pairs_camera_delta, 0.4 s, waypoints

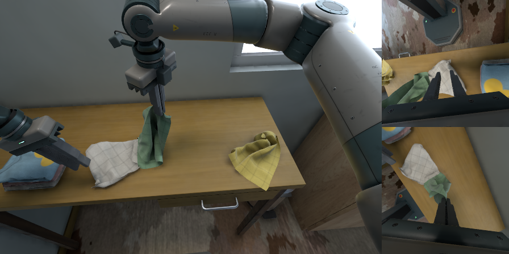R -92 -51 555, -1 60 80, 53 -67 52, 3. L -320 105 537, 37 59 72, -92 30 23, 30. Base. Head -5 49. Camera 1420, 0 -66 -75

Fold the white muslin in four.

R: position x=+4 y=-10 z=-5 rotation rx=+0.9 ry=-0.9 rz=-1.2 grip=+3 | L: position x=+0 y=+0 z=+0 | base forward=+0 left=+0 turn_left=+0.0 | head pan=-0.1 tilt=+0.0
